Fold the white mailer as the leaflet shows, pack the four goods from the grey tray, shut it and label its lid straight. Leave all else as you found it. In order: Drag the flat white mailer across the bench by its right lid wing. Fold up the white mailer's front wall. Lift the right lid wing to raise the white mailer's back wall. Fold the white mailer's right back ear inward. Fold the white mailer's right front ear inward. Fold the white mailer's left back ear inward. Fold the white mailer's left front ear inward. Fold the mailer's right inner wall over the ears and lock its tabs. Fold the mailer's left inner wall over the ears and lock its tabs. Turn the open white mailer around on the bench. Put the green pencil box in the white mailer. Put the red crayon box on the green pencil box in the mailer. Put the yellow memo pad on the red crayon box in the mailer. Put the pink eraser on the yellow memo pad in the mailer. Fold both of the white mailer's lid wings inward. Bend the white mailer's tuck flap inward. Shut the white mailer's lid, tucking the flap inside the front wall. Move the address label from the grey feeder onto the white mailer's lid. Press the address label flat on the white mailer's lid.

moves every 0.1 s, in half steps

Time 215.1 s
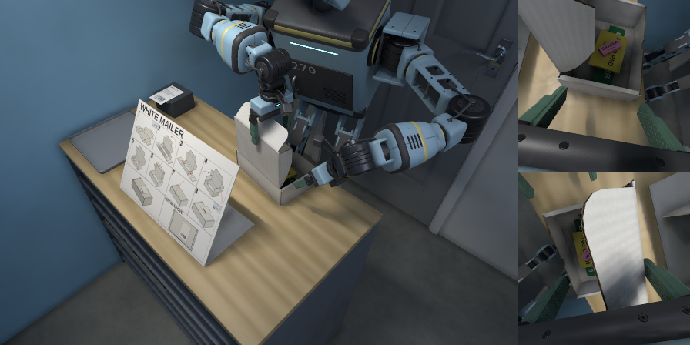C545 R507663449500600500418500442104e463605511 L535689429463577551581500559100e628638429

Re504494499 L481554526
R504502501 L490540513
R523510514500498500500 L497522506
R543524528501496499500
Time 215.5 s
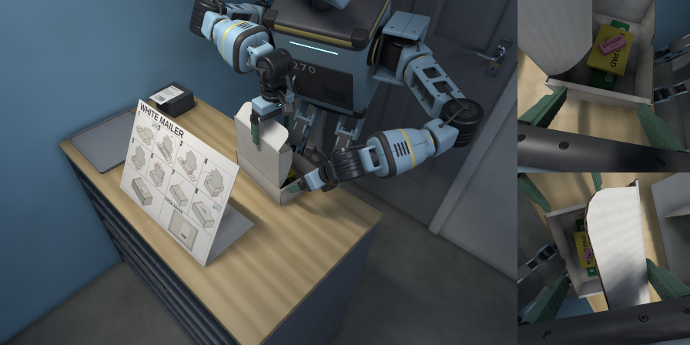C545 R508663449500600500418500442104e463604511 L533696433462577551580500559100e625640429

R550530532 L500510500
R547536535503498497500
R547538535507500490500e503518491
R546538533513500484500e498524493
